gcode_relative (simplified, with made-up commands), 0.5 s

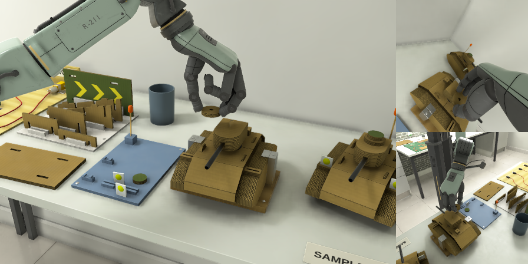R 354 -582 1028, 0 1 -100, -11 -99 -1, 33, tips 19 27 149, 31 79 151, 8 80 150, -13 50 74. Camera -388 -559 1354, 88 1 -47, 2 -100 2

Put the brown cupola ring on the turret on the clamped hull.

G91 G1 X-0.9 Y-37.4 Z-4.6 A0.0 B-0.1 C-3.7 S18.1
